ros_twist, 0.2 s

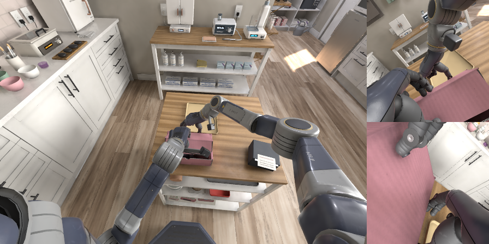R 590 -6 859, 0 0 -100, 11 99 0, 60, tips 15 10 125, 24 84 126, 6 84 125, -10 41 66, -21 39 59. L 456 15 960, 23 -15 -96, -97 0 -24, 48, tips 15 -15 124, 23 -79 125, 7 -77 125, -10 -41 66, -21 -39 60. Base. Head 4 50. Camera 111 5 1511, 64 5 -77, 7 -100 0

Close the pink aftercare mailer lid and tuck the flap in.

right_twist: {linear: {x: 0.000, y: 0.000, z: 0.000}, angular: {x: 0.00, y: 0.00, z: 0.00}}
right_gripper: {position: 0.059}
right_thumb: {thumb_x: 0.000, thumb_y: 0.000, thumb_z: 0.000}
right_index: {index_x: 0.000, index_y: 0.000, index_z: 0.000}
right_middle: {middle_x: 0.000, middle_y: 0.000, middle_z: 0.000}
right_ring: {ring_x: 0.000, ring_y: 0.000, ring_z: 0.000}
right_little: {little_x: 0.000, little_y: 0.000, little_z: 0.000}
left_twist: {linear: {x: 0.008, y: -0.003, z: -0.050}, angular: {x: -0.04, y: -0.45, z: -0.04}}
left_gripper: {position: 0.047}
left_thumb: {thumb_x: 0.000, thumb_y: 0.000, thumb_z: 0.000}
left_index: {index_x: 0.000, index_y: 0.000, index_z: 0.000}
left_middle: {middle_x: -0.006, middle_y: 0.000, middle_z: 0.000}
left_ring: {ring_x: 0.000, ring_y: 0.000, ring_z: 0.000}
left_little: {little_x: 0.000, little_y: 0.000, little_z: 0.000}
cmd_vel: {linear: {x: 0.000, y: 0.000}, angular: {z: 0.00}}
head: {pan: 0.00, tilt: 0.00}
